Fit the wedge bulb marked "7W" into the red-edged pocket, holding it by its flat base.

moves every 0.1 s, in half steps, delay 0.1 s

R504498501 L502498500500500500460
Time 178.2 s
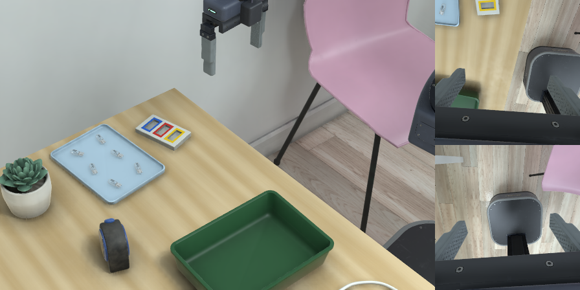C541 R571664599500600500568500573110e647588608 L511678515500600500568500573110e576583488

L494500499500498500460
L478506496500498500460
R502500500 L459512490500496500500
L440520486500494500500
L426528485500492502460
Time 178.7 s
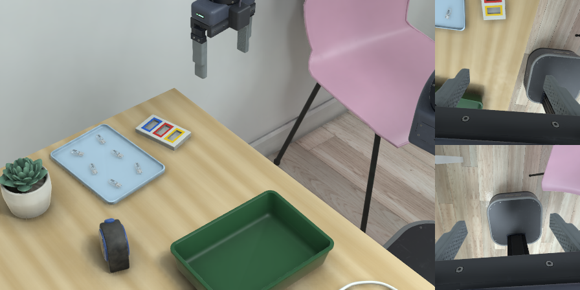C541 R571664599500600500568500573110e647588608 L503680513501600500566499575084e569587490

L416536483500494502460
L414542480500494502460
L416546481500494502467
L418552483500494502500
L422558484500494502500
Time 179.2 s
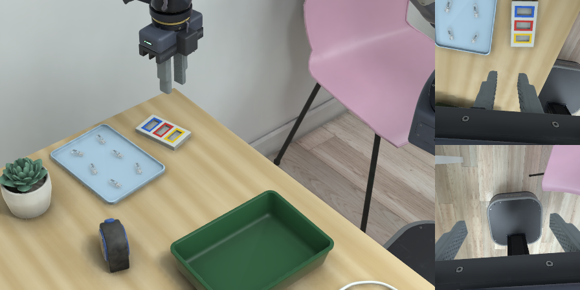C541 R571664599500600500568500573110e647588608 L481692508501600500562500579022e551601494

L426566485502492502500
L433570486502492502500
L443574488500494502500
L457574491500494502500
L473564494500494502500
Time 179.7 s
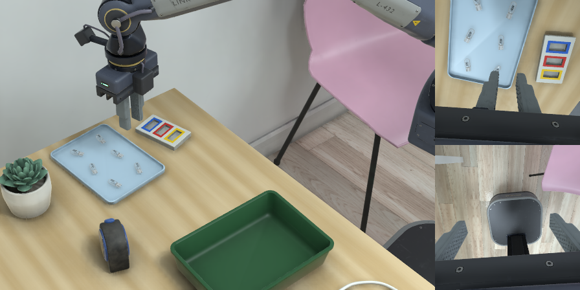C541 R571664599500600500568500573110e647588608 L465709505501600500558500582022e538618497

R504498499 L484556497500494502500
L492540498500494502500
L498528500
L502514500500496500500
L502504500
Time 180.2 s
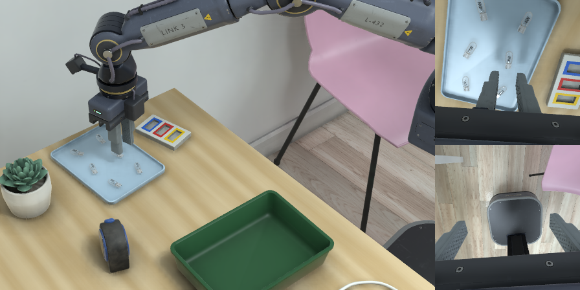C541 R571664599500600500568500573110e647587608 L461721504500600500554500584022e533629498

hold
hold
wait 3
L506494499
hold
hold
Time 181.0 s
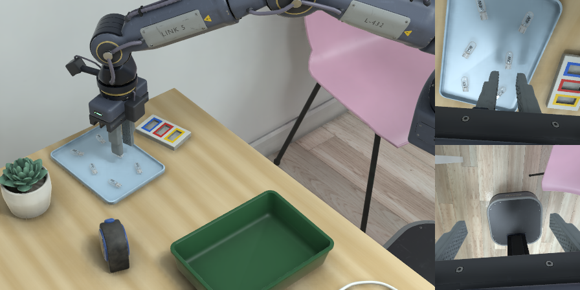C541 R571664599500600500568500573110e647587608 L462721504500600500553500585022e533629498

hold
L502510502502502502497
L500522502
L502526502
L502520502
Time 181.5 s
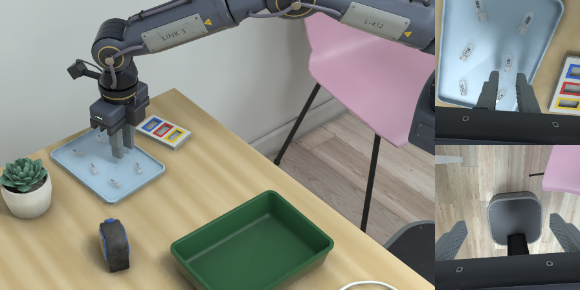C541 R571664599500600500568500573110e647588608 L461725504500600501554500584019e532631498

L502514500500500500497
L502508498
hold
hold
L502498500500500500497
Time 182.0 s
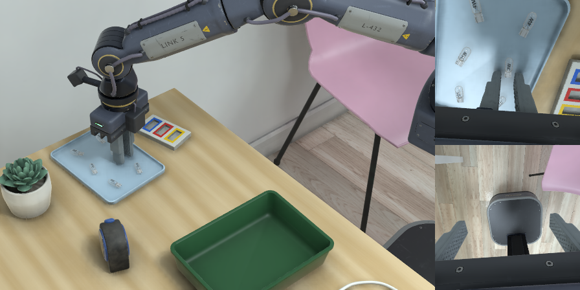C541 R571664599500600500568500573110e647587608 L461727504500600501553500584016e532633498

L502498500500500500496
hold
L504496501500500500497
hold
L502498500500500502497
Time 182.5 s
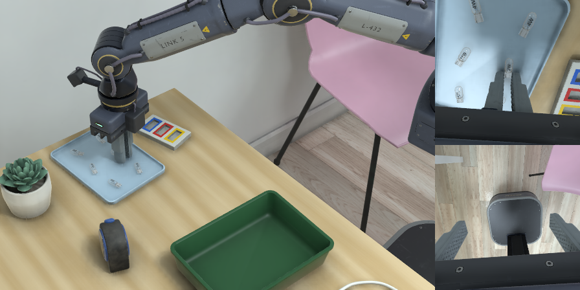C541 R571664599500600500568500573110e647587608 L461728504500600501553500584009e532633498

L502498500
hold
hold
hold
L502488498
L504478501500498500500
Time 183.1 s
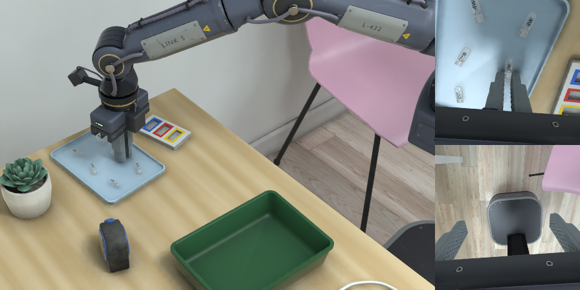C541 R571664599500600500568500573110e647588608 L461727504499600500553500585008e532633498

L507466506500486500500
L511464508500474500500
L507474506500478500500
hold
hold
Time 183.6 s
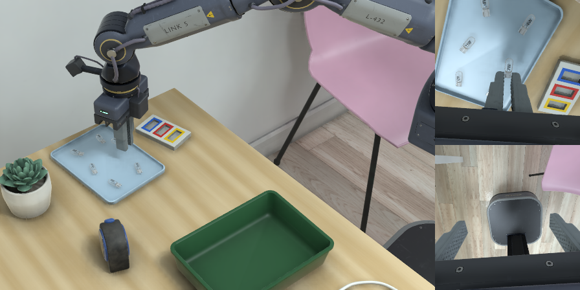C541 R571664599500600500568500573110e647588608 L462721505499600500541500591009e533628499

hold
L507494504500490500500
L511492508500478500500
L516490513500470500500
L517492516500464500500
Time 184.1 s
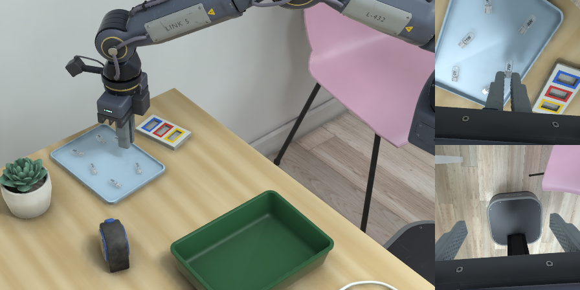C541 R571664599500600500568500573110e647587608 L464720507500600500530500596008e534626500

L520490520500462500500
L523490525500462500500
L525492526500462498500
L525494526500462498500
L524494523500462500500
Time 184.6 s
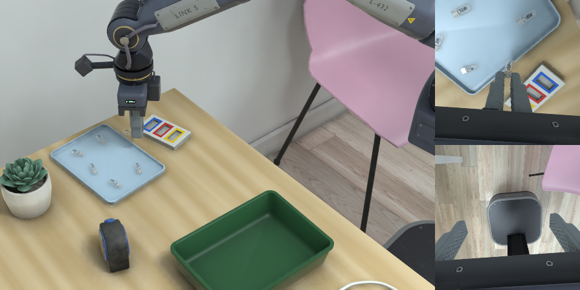C541 R571664599500600500568500573110e647588608 L469719513500600500495500600008e536621504

L523494525500464500500
L525496526500462500500
L525496526500462500500
L524498523500464500500
L523500525500464498500
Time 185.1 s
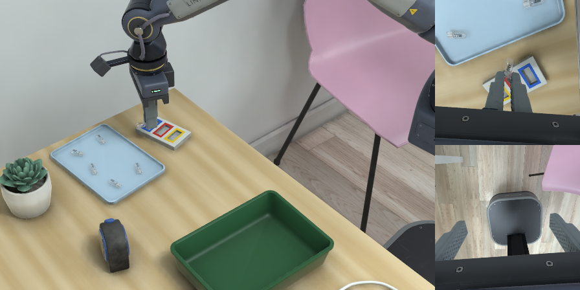C541 R571664599500600500568500573110e647588608 L474718520500600500462500593008e539616509

L523502525500462498500
L525504526500462500500
L524506521500462500500
L518506520500462500500
L515506515500462500500
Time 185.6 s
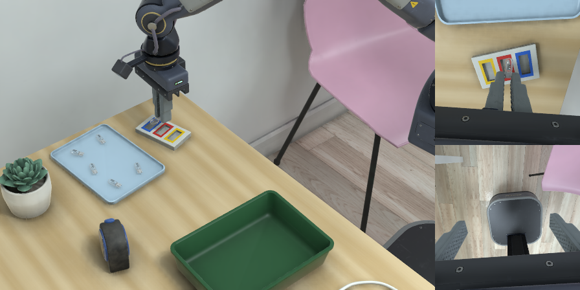C541 R571664599500600500568500573110e647588608 L479720525501600501436500577008e541614513

L512508511500464500500
L509506508502470500500
L505504503500478500500
L504500501500488500500
hold
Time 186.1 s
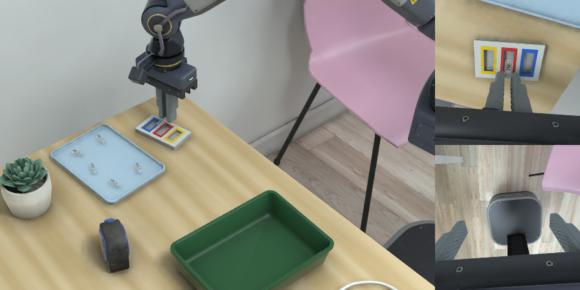C541 R571664599500600500568500573110e647588608 L481722527501600501418500557008e541614517

hold
L502506500500500502500
L502514500498500502500
L502518500
L502514500
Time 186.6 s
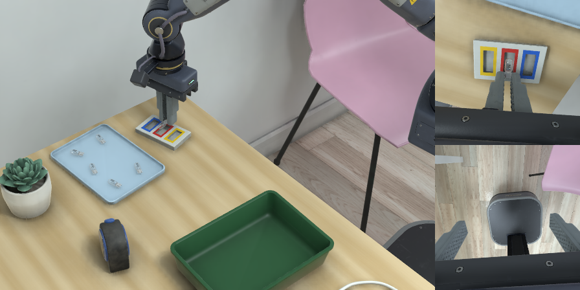C541 R571664599500600500568500573110e647588608 L481725527500600500418500557008e541616518

L502510498
L504506501
L502502500
hold
hold
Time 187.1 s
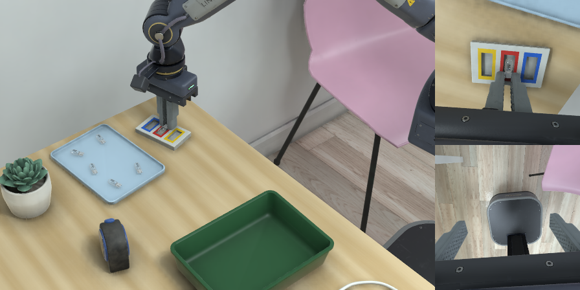C541 R571664599500600500568500573110e647588608 L481727527500600500418500557008e540617518

hold
L502496500500500502508
hold
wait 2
L504492499
L504480499
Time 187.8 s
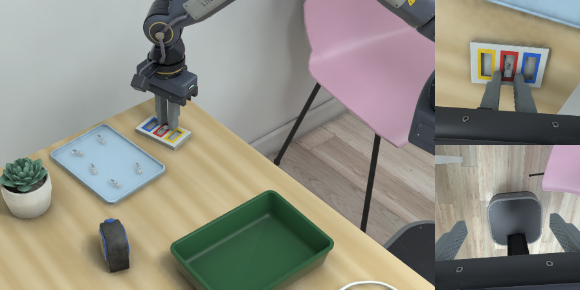C541 R571664599500600500568500573110e647588608 L481726527500600500418500557016e541616518

L502462500500500500540
L502442500500500500540
L502426500500500500540
L504420499500500500540
L504428501500500500540
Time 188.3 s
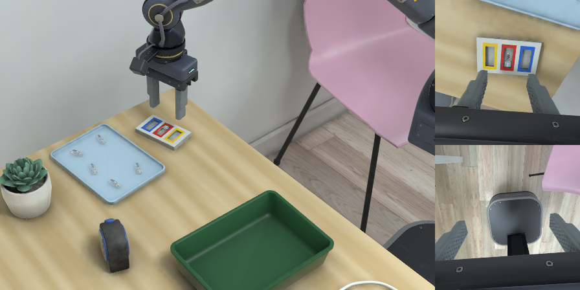C541 R571664599500600500568500573110e647588608 L481713527500600500418500557066e546608517

L504448501500500500536
L502468500
L502486498
L502496498
hold
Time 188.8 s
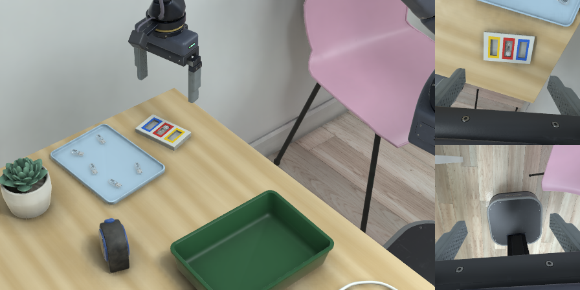C541 R571664599500600500568500573110e647588608 L481704527500600500418500557109e548605516

hold
hold
hold
hold
hold
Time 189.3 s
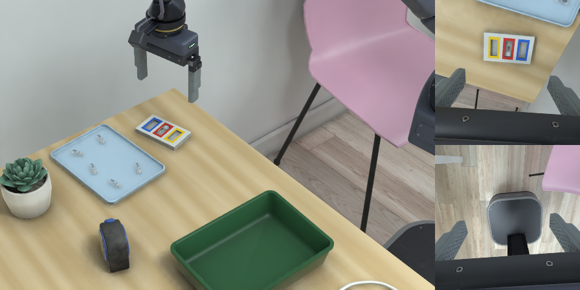C541 R571664599500600500568500573110e647588608 L481704527500600500418500557109e548605516

hold
hold
hold
hold
hold
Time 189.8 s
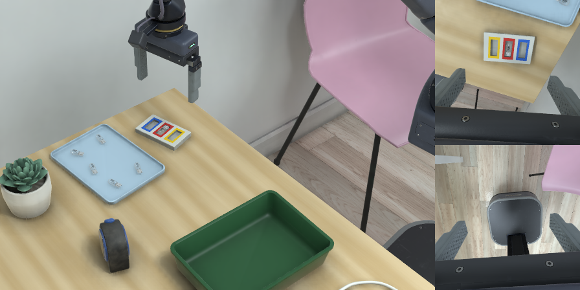C541 R571664599500600500568500573110e647588608 L481704527500600500418500557109e548605516

done
